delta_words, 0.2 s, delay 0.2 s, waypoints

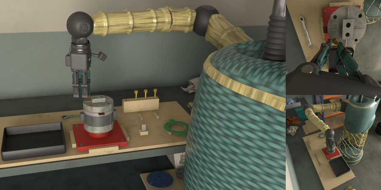R -198 460 1120, -1 100 0, -4 0 -100, 19. Base. Camera 642, 1 38 92, 100 -3 0

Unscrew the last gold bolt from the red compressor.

R right 8 away 16 tipnear 1 cw 48 close 1 B500500500
